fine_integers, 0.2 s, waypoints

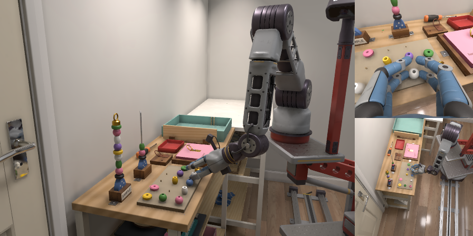R 753 204 821, 67 -51 -54, -61 -79 -1, 7, tips 18 -11 145, 18 12 145, -18 18 147, -18 -18 147. Base. Camera 899 1130 1243, -9 -97 -24, -100 10 -1
75264,20354,82084,23852,-8129,13049,705,1842,-1141,14546,1842,1164,14540,-1842,1756,14650,-1842,-1837,14653,0,0,0

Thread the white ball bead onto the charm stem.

75264,20354,82784,23852,-8131,13051,0,1842,-561,14349,1842,253,14151,-1842,344,14162,-1842,-310,14182,10,8,-2
